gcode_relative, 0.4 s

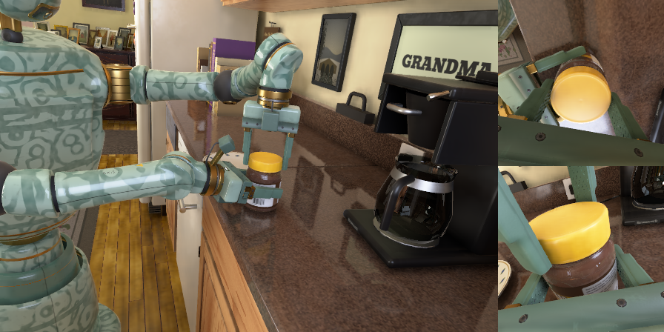R 607 322 49, 38 90 -20, 92 -39 -1, 77. L 603 314 105, 0 0 -100, 83 56 0, 72. Camera 980 -222 344, -57 73 -36, 76 64 10

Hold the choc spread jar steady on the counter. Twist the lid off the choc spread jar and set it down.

T1 G91 G1 X-1.0 Y0.0 Z-0.4 A0.0 B0.0 C0.0 S66.7
T2 G91 G1 X-0.5 Y0.3 Z0.6 A0.0 B0.0 C18.0 S61.9
